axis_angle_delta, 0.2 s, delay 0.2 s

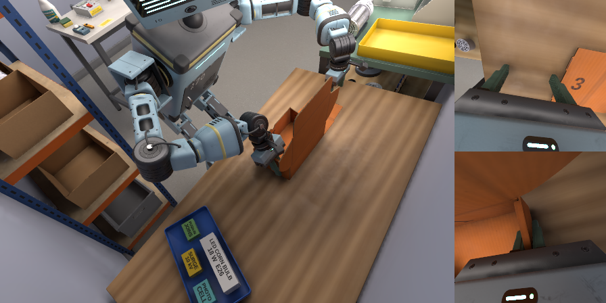R 565 -177 23, 42 -3 -91, -7 -100 0, 10. L 557 282 14, 1 3 -100, -7 -100 -3, 84. Base. Camera 827 -565 776, -50 38 -78, 77 60 -20

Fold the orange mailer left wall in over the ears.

right position: 0.0 0.2 -1.2; rotation: 0.64 -0.76 -0.09 0.5; gripper: 0.8
left position: -0.1 -1.4 -0.1; rotation: -0.99 0.11 0.03 2.0; gripper: 8.5
base: 0.0 0.0 0.0
